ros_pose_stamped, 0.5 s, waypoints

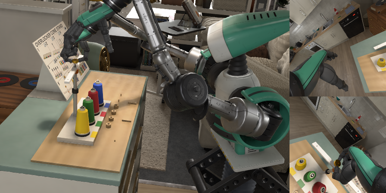R 634 -200 1131, 0 1 -100, 100 10 0, 10, tips 17 29 106, 18 63 108, 7 44 66, -10 42 59, -21 40 53. L 584 120 1296, 0 -1 -100, -100 0 0, 96, tips 15 12 123, 21 -106 124, 4 -106 125, -13 -107 122, -28 -104 102. Base. Camera 602 1126 1627, -17 -89 -43, -99 15 8
right_pose: {position: {x: 0.6335, y: -0.1998, z: 1.1310}, orientation: {x: -0.671, y: -0.741, z: -0.003, w: 0.004}}
right_gripper: {position: 0.0097}
right_thumb: {thumb_x: 0.0174, thumb_y: 0.0290, thumb_z: 0.1062}
right_index: {index_x: 0.0176, index_y: 0.0632, index_z: 0.1083}
right_middle: {middle_x: 0.0066, middle_y: 0.0443, middle_z: 0.0659}
right_ring: {ring_x: -0.0096, ring_y: 0.0419, ring_z: 0.0588}
right_little: {little_x: -0.0213, little_y: 0.0404, little_z: 0.0529}
left_pose: {position: {x: 0.5841, y: 0.1203, z: 1.2963}, orientation: {x: 0.707, y: -0.707, z: 0.003, w: 0.001}}
left_gripper: {position: 0.0960}
left_thumb: {thumb_x: 0.0151, thumb_y: 0.0120, thumb_z: 0.1231}
left_index: {index_x: 0.0211, index_y: -0.1057, index_z: 0.1242}
left_middle: {middle_x: 0.0040, middle_y: -0.1062, middle_z: 0.1253}
left_ring: {ring_x: -0.0125, ring_y: -0.1069, ring_z: 0.1215}
left_little: {little_x: -0.0281, little_y: -0.1044, little_z: 0.1022}
base: {forward: 0.0000, left: 0.0000, turn_left: 0.000}

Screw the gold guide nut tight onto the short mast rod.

right_pose: {position: {x: 0.6351, y: -0.2240, z: 1.1259}, orientation: {x: -0.671, y: -0.741, z: -0.001, w: 0.003}}
right_gripper: {position: 0.0057}
right_thumb: {thumb_x: 0.0173, thumb_y: 0.0303, thumb_z: 0.1051}
right_index: {index_x: 0.0181, index_y: 0.0579, index_z: 0.1061}
right_middle: {middle_x: 0.0066, middle_y: 0.0443, middle_z: 0.0660}
right_ring: {ring_x: -0.0096, ring_y: 0.0420, ring_z: 0.0588}
right_little: {little_x: -0.0210, little_y: 0.0404, little_z: 0.0529}
left_pose: {position: {x: 0.5840, y: 0.1205, z: 1.2962}, orientation: {x: 0.707, y: -0.707, z: 0.003, w: 0.001}}
